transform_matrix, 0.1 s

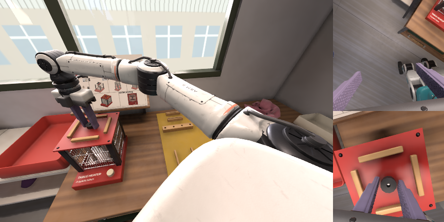R 608 -132 248, -1 0 -100, -90 -44 1, 43. L 379 330 474, 0 0 -100, 0 -100 0, 128. Base. Head -51 37. Camera 125 -68 589, 50 -62 -60, -78 -63 0
right matrix: 0.442 -0.897 -0.006 0.608 -0.897 -0.442 0.000 -0.132 -0.003 0.005 -1.000 0.248; gripper: 0.043
left matrix: 1.000 0.000 0.000 0.379 0.000 -1.000 0.000 0.330 0.000 0.000 -1.000 0.474; gripper: 0.128
base: 0.000 0.000 0.000
head: -0.890 0.644

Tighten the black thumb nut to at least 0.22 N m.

right matrix: 0.807 -0.591 -0.005 0.608 -0.591 -0.807 -0.003 -0.132 -0.003 0.005 -1.000 0.248
head: -0.888 0.644
